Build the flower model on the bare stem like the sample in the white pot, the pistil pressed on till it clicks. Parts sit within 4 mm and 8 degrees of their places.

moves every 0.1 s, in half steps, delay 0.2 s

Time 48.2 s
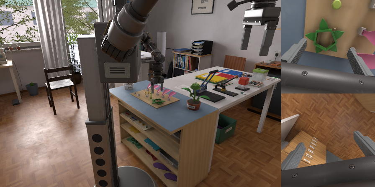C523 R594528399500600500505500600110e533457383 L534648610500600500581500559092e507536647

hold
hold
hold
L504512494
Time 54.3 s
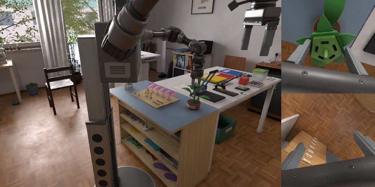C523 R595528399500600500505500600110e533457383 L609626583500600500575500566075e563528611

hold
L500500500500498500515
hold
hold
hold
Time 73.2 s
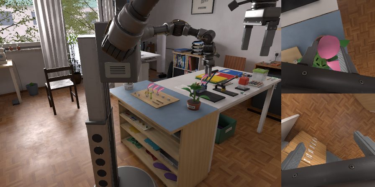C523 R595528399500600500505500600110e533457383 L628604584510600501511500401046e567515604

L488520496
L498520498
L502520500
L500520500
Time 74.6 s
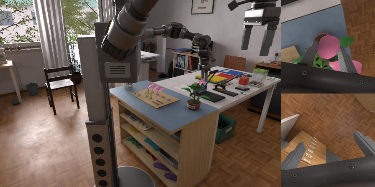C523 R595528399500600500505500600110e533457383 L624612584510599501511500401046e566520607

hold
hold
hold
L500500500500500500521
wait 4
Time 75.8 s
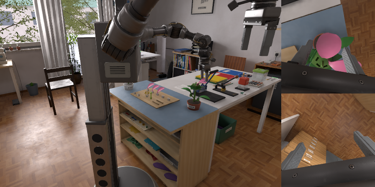C523 R594528399500600500505500600110e533457383 L624612584510599501511500401067e566520607

L494468500
L486450506500498500500
L475448517500496500503
L461466535500492502500
L446494552500490502500
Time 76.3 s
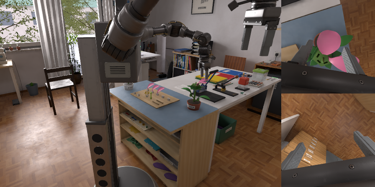C523 R595528399500600500505500600110e533457383 L622605585511599501512500401067e563515610

L430520570498486504500
L421532581498484504500
L411542587498482504500
L409546587500482504500
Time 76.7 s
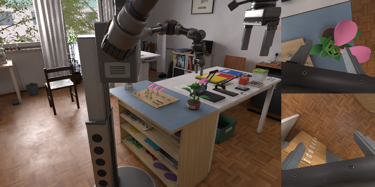C523 R595528399500600500505500600110e533457383 L611605596509600502520500402070e552516623

L409548587500482504500
L413548585500484504500
L413550585498484504500e420516547
L413550585498482504500e421516543
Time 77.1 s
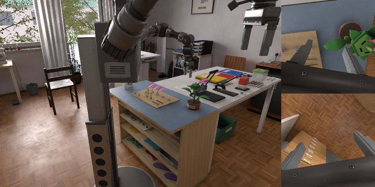C523 R594528399500600500505500600110e533457383 L593614613506600502532500405070e536522636

L413550585498482504500
L411550587500482504500
L411548587498482502500
L413548585498482502500
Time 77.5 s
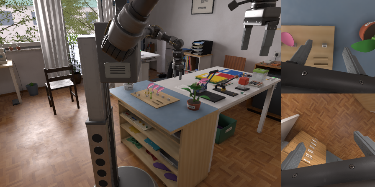C523 R594528399500600500505500600110e533457383 L576624630503600501543500410070e520525644

L415548583498484502500
L421546577500484502500
L432548564500486502500
L450548548500490502500
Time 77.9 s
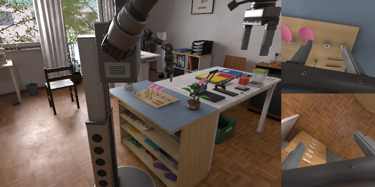C523 R594528399500600500505500600110e533457383 L558634648501600500554500416070e507528648

L471546529500494502500
L490536512
L498522502
hold
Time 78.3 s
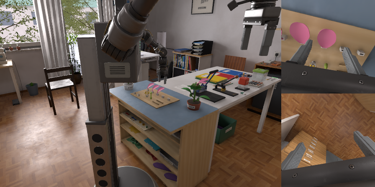C523 R594528399500600500505500600110e533457383 L549643656500600500559500419070e506531647

hold
hold
L498514498
L498530496
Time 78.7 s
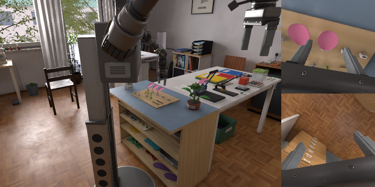C523 R594528399500600500505500600110e533457383 L549645656500600500559500419070e507531647

L496546496
L496550498e518526491
L496546498
L498536500
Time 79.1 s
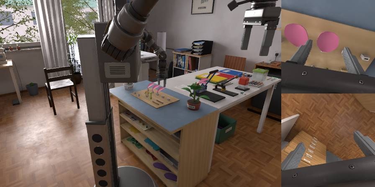C523 R595528399500600500505500600110e533457383 L548653656500600500559500419070e511535646

L500520500
hold
hold
hold
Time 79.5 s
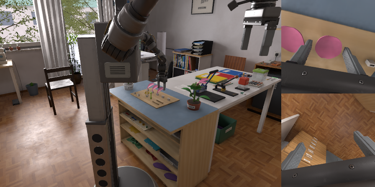C523 R594528399500600500505500600110e533457383 L548658656500600500559500419070e513538645

L500498500500500500474
hold
hold
hold
hold
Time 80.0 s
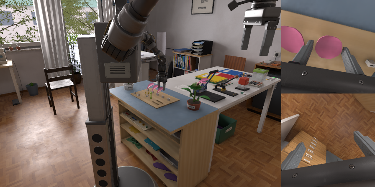C523 R594528399500600500505500600110e533457383 L548658656500600500559500419055e513538645

hold
hold
hold
L500500498500500500497
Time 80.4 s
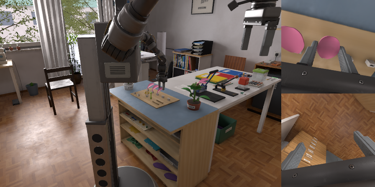C523 R594528399500600500505500600110e533457383 L548658656500600500559500419046e513538645

L500498498
L500486500
L500468502
L502442500500502500500
L502422500500504500500
L500416496500510500500
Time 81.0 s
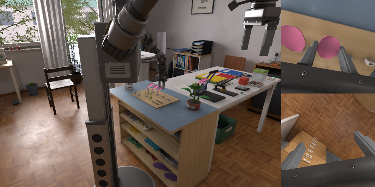C523 R595528399500600500505500600110e533457383 L548654656500600500559500419046e509534646

L504420490500522500500
L513436472500538500500
L524450449500554500500
L535454421500574498500
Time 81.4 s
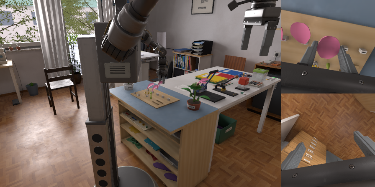C523 R594528399500600500505500600110e533457383 L549638654501600501550500413046e501529649

L543450402500590498500
L546448392500598498500
L548446390500600498500
L548444386500602498500e560488488
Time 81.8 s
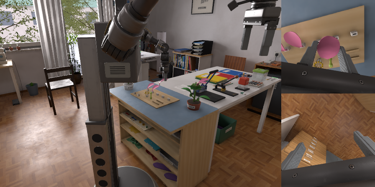C523 R594528399500600500505500600110e533457383 L557627636502600500490500400046e504528648

L548444388498602498500e567484484
L546446388498602498500e575478479
L546446388498602498500e581480471
L548444388498602498500e589474463
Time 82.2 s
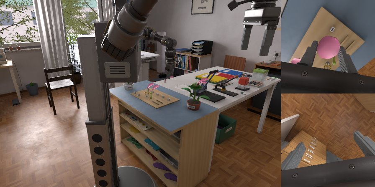C523 R594528399500600500505500600110e533457383 L566617616503600498434501425046e517525645

L546444386496604500500e596460451
L546446386496602500500e598442443
L546448388496602500500e596442435
L544462390498600500500e594456427
